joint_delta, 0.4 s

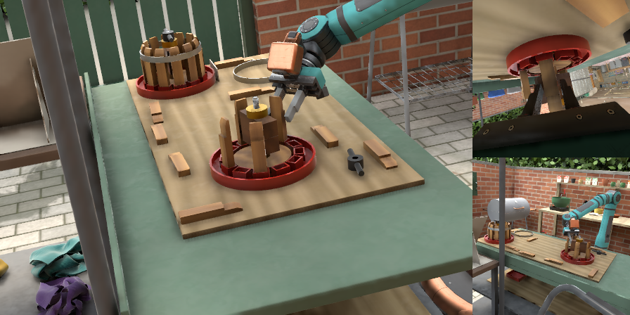R joints 7 -12 126 70 60 -103, 598 113 95, 43 76 -48, -87 49 1, 35. Base. Camera 521 1639 711, 11 -90 -42, -99 -6 -12

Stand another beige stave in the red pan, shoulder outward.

R506497500496507502505 B500500500
